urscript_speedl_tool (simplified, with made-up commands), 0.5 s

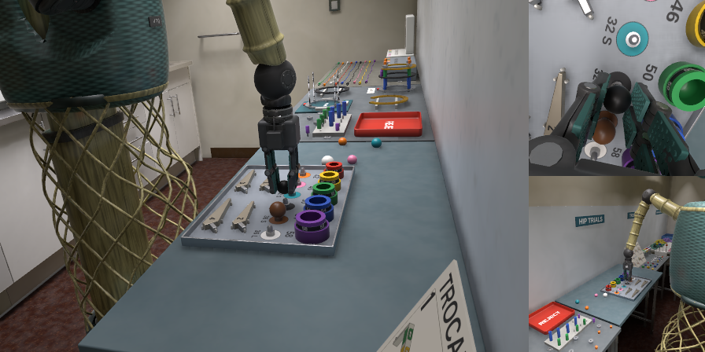R 9 361 903, 0 100 0, 96 0 -27, 28. Base. Camera 431, -3 35 93, 100 9 0

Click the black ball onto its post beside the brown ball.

speedl(in_tool([0.001, 0.001, 0.046, 0.00, 0.00, 0.00]), a=5)
rq_move(255)
set_base([0.000, 0.000, 0.000])
